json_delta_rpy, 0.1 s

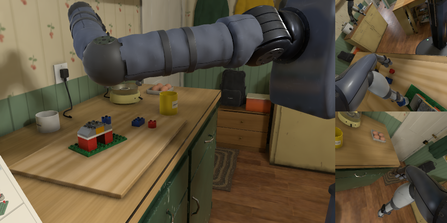R 464 -208 252, 0 0 -100, 100 0 0, 96, tips 15 -12 123, 21 106 124, 4 106 125, -13 107 122, -28 104 102. L 420 418 210, 0 1 -100, 8 100 1, 86, tips 15 4 125, 23 -97 126, 7 -97 125, -10 -40 66, -22 -39 60. Base. Camera -374 703 390, 83 -46 -31, -49 -87 0

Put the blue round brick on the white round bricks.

{"done": true}
